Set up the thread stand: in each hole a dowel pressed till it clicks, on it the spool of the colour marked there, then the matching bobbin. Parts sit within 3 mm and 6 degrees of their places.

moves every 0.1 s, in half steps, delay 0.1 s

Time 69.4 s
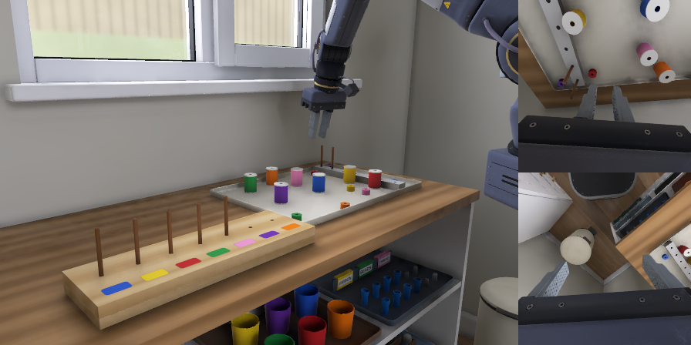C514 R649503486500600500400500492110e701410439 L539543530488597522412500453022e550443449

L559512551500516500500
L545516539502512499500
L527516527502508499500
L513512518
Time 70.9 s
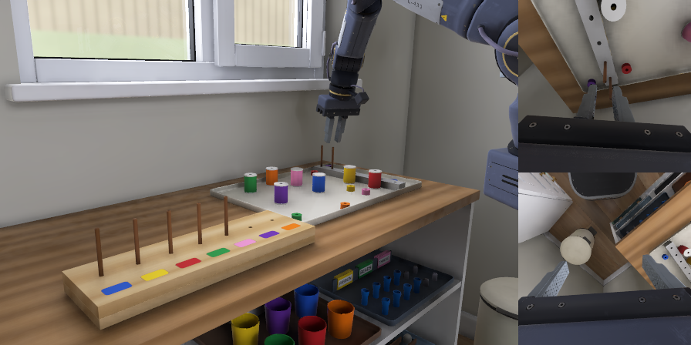C514 R649503486500600500400500492110e701410439 L551548543491597524407500464022e554451461

L503552498
L503564498e493540517
L500552497500500500478
L500532497
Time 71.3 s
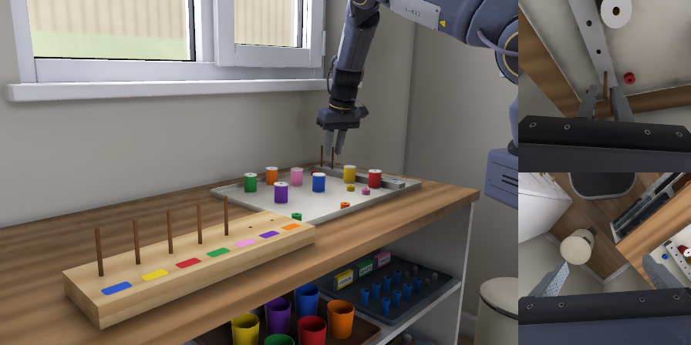C514 R649503487500600500400500492110e701410439 L551558543491597524407500464022e554456463

L502512499
L502502499
hold
hold
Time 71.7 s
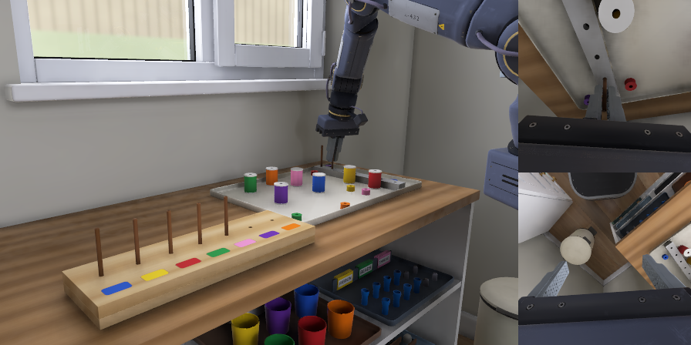C514 R649503486500600500400500492110e701410439 L551562543491597524406500465005e553459464

hold
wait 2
L502474499
L502448496
L496422483500496500500
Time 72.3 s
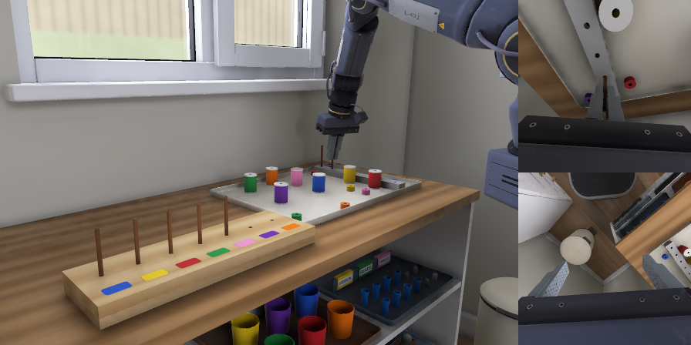C514 R649503487500600500400500492110e701410439 L551559543491597524406500465004e553458464

L488416467500492500500
L473430438500486500500
L459454411500480500500
L451480397500476500500
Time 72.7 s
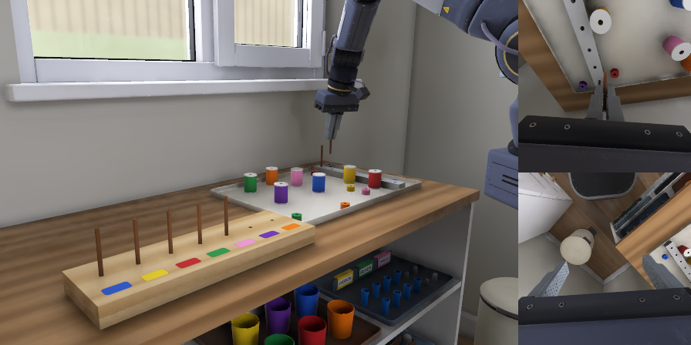C514 R649503486500600500400500492110e701410439 L547544533489596524409500458004e553446455

L449494391499474498500e487456433
L452502392499474498500e489464439
L451504390500472500500e494466440
L451502390498474501500e499466444
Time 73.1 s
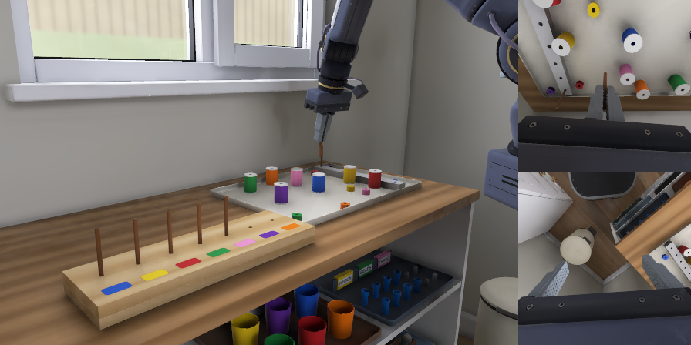C514 R649503486500600500400500492110e701410439 L536543511485597521419500442004e551435441

L451502390498474501500e501470446
L449502391500474500500
L451504393500474500500
L452502392500474500500
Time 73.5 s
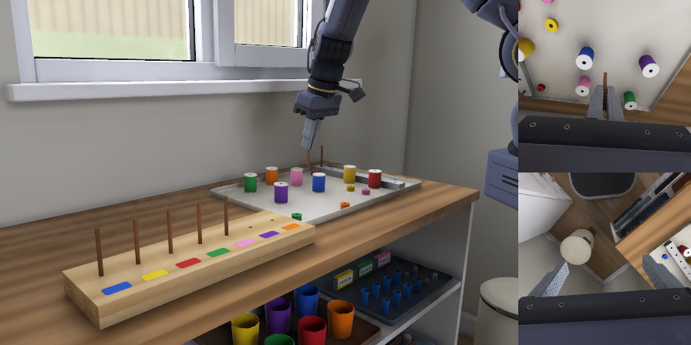C514 R649503486500600500400500492110e701410439 L526544488481597518431500427004e551429429

L452502392500474500500
L452502392500474500500
L451502390498474501500
L452502392498474501500
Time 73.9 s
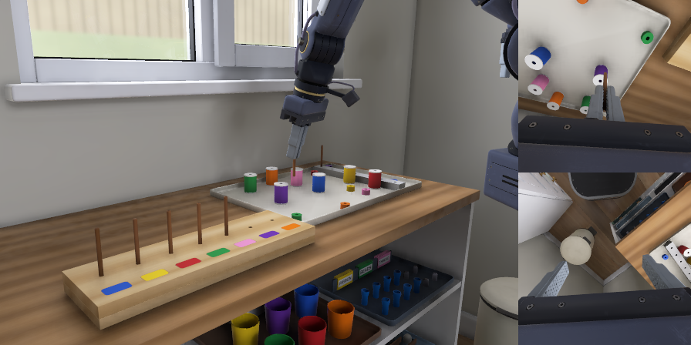C514 R649503486500600500400500492110e701410439 L515545466478597514446501416004e552425419

L452502392500474500500
L453502393500474500500
L451504390500474500500
L455504395500474500500
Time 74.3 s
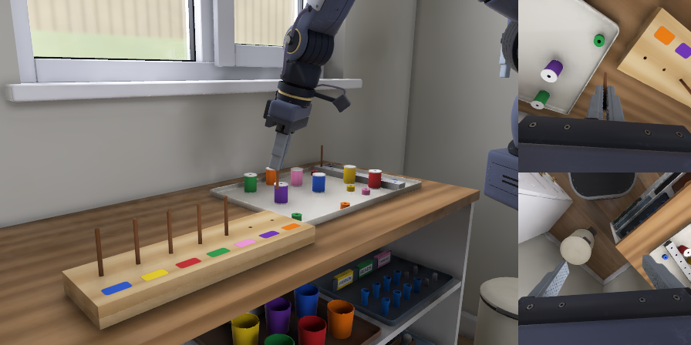C514 R649503486500600500400500492110e701410439 L505546443476597510464500407004e552423411

L459504401500476500500
L466508411498480501500
L473512428498484501500
L480516451500488500500
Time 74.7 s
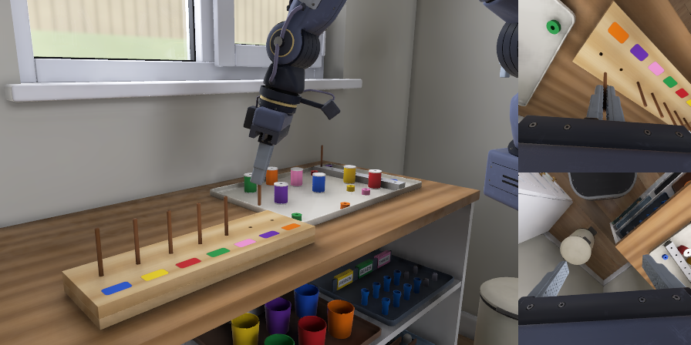C514 R649503486500600500400500492110e701410439 L497548423475597505479500402004e550424404

L486516470500492500500
L491512484
L495506493
L499502498e494504492
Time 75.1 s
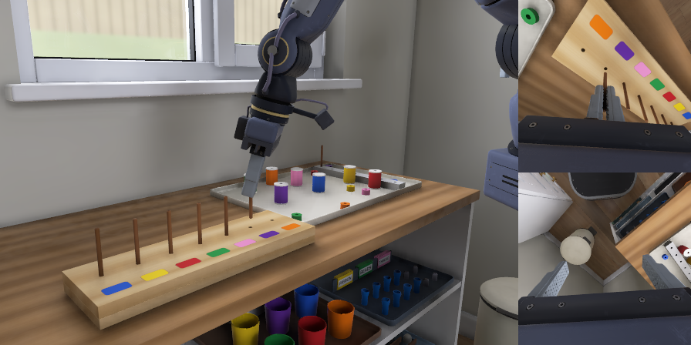C514 R649503486500600500400500492110e701410439 L494551418475597504484500401004e547427402

L502500499
hold
hold
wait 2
L502506499
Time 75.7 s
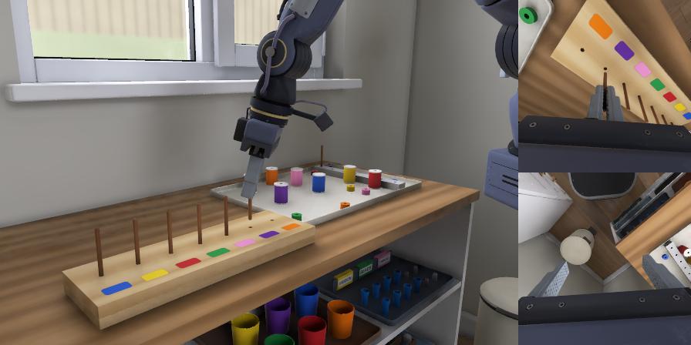C514 R649503486500600500400500492110e701410439 L494551418475597504484500401004e546427401

L503516498
L503520498
L502516499
L502512499
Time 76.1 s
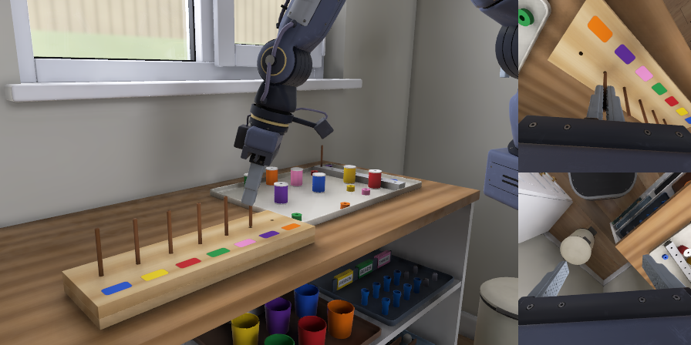C514 R649503486500600500400500492110e701410439 L494555418475597504484500401004e545429402

L502512499
L502508499
hold
hold
L502510499
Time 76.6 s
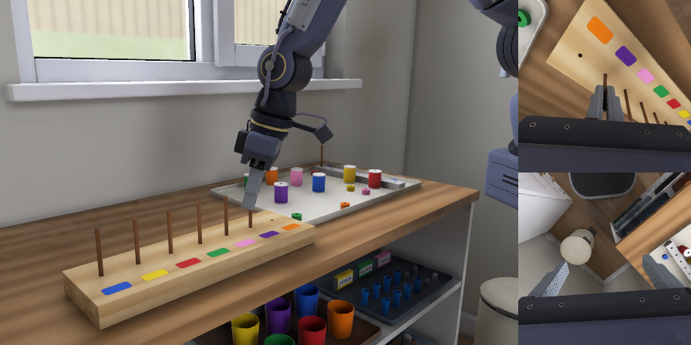C514 R649503486500600500400500492110e701410439 L494556418474597504484500401004e543430403

L502518499
L502530499
L502536499
L502534499
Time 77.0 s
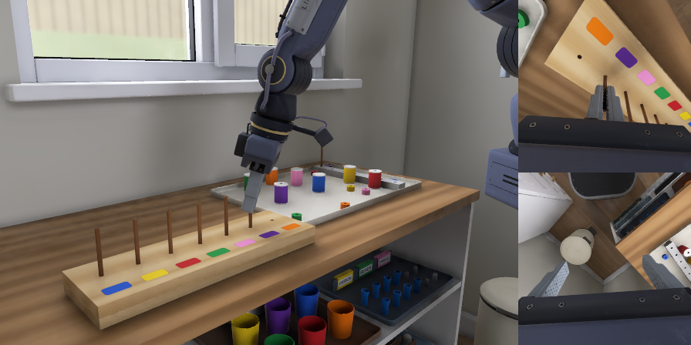C514 R650503486500600500400500492110e701410439 L494558418474597504484500401004e542431404

L502526499
L503512498
L503498498
L503494498
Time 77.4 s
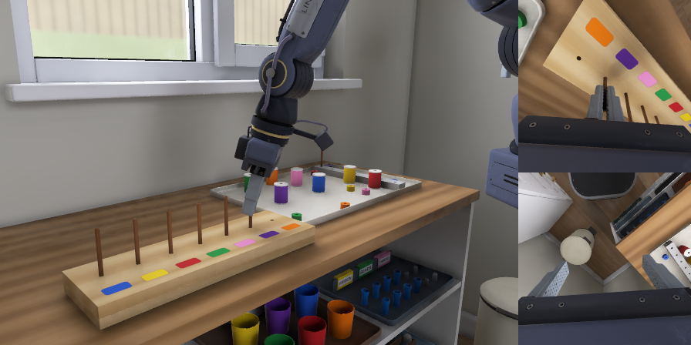C514 R650504486500600500400500492110e701410439 L494559418473596504484500401004e541432404

hold
hold
hold
L502494499500500500517
hold
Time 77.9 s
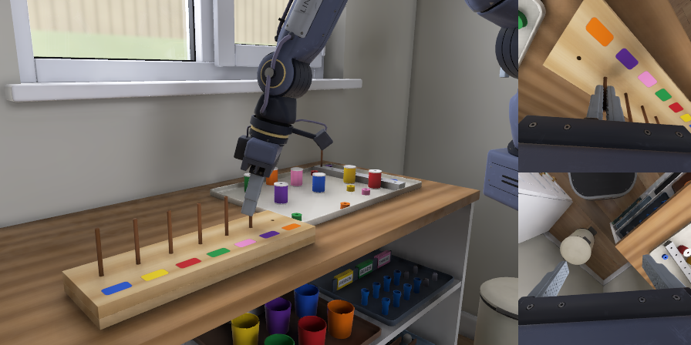C514 R649503486500600500400500492110e701410439 L494559418474597504484500401004e542432404

hold
hold
hold
hold
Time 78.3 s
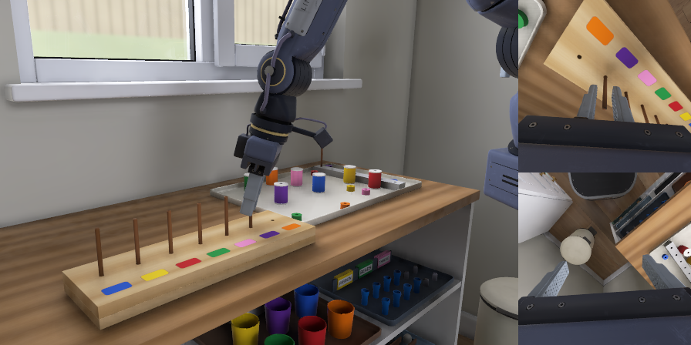C514 R649503486500600500400500492110e701410439 L494558418475597504484500401021e542431403

hold
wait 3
L503476498
L503448500
L503420508
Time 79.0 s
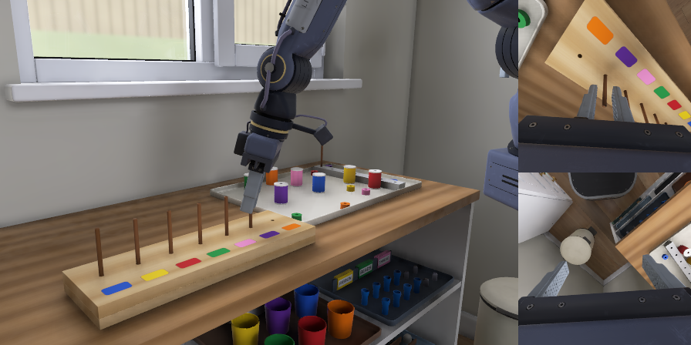C514 R649503486500600500400500492110e701410439 L494555418475597504484500401021e543430403

L503410522500504500500
L505422555500512500500
L509446589500518500500
L513474608500520500500
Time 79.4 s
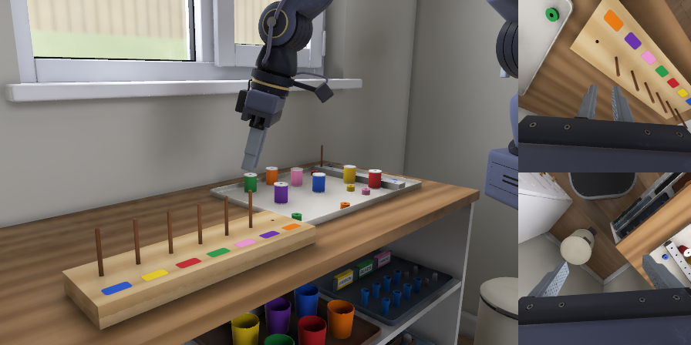C514 R650503486500600500400500492110e701410439 L494539426475597505478500402021e553422402

L517490613500522500500
L522500617502522499500e478518528
L525504615503522500500
L527504611501522502500
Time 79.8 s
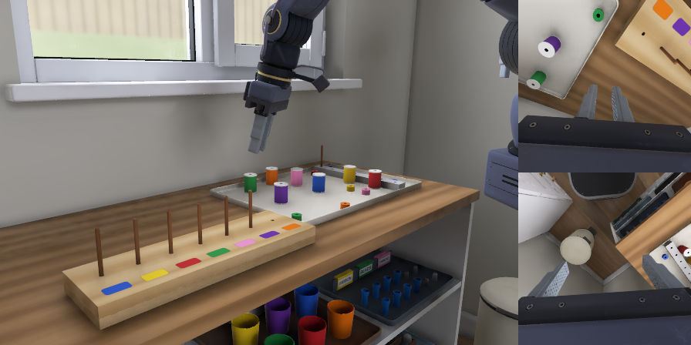C514 R649503486500600500400500492110e701410439 L498538453476597510462500408021e551424409

L530504614501524502500
L534504613500524500500
L538506613500524500500
L539504607500522500500
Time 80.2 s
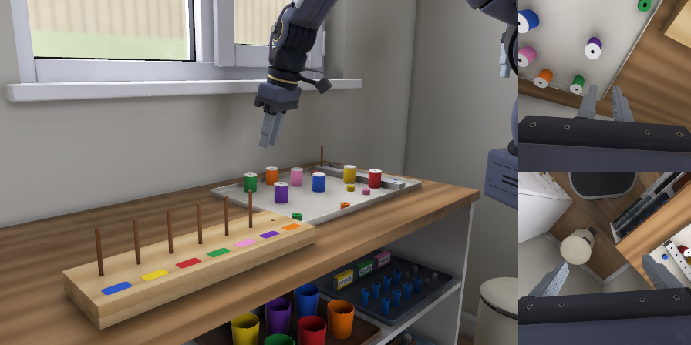C514 R649503487500600500400500492110e701410439 L504539474478597513448500414021e548428417

L543504609500524500500e484532550
L545504605503522500500e487534551
L549504607503522500500e492536557
L553504605500524500500
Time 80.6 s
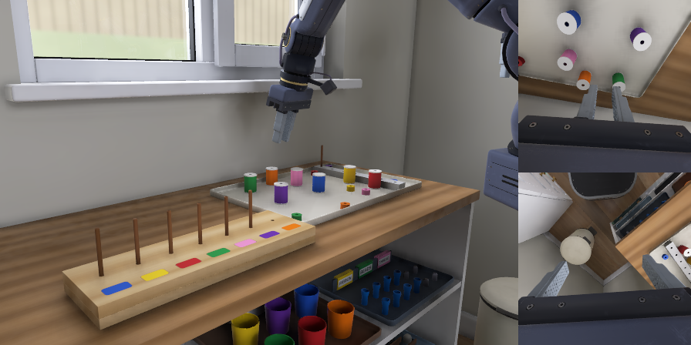C514 R649503486500600500400500492110e701410439 L512540498480597517435500424021e545434428

L555504605500524500500
L558504601500524500500
L559504600501522502500
L562504598503522500500
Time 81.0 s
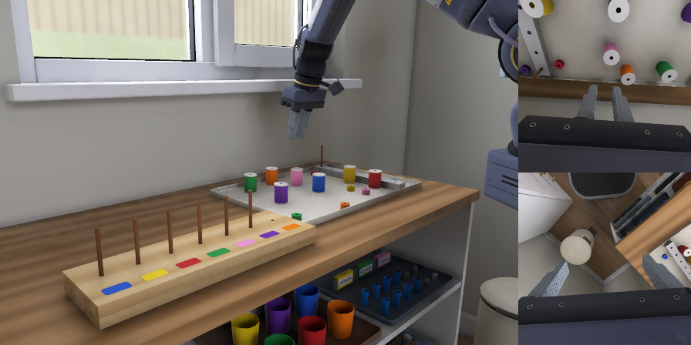C514 R649503487500600500400500492110e701410439 L524542520484597519423500437021e545442442

L568504596503522500500
L566506586500522500500
L566508578500520500500e521546557
L552512559501516502500
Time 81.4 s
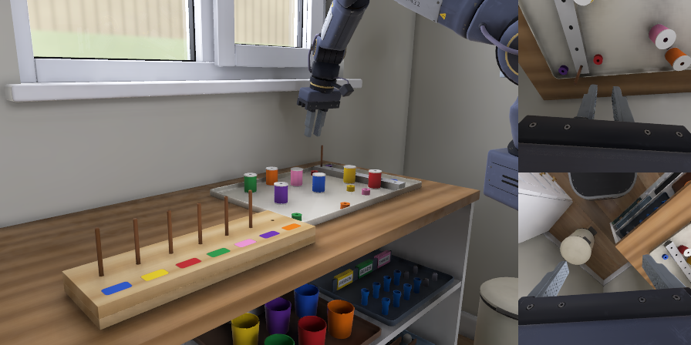C514 R649503487500600500400500492110e701410439 L538544542487597522413500451021e550453458

L542516546501512502500
L524516530500506500500
L513514518502504499500
L503508508
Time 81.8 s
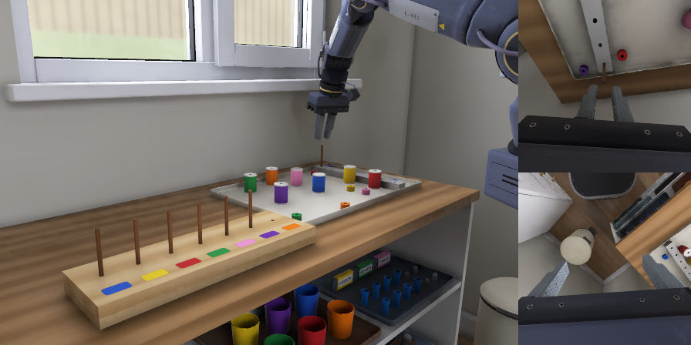C514 R649503486500600500400500492110e701410439 L544547549489597523410500456021e553457463

L501502504
hold
hold
hold
L500526497
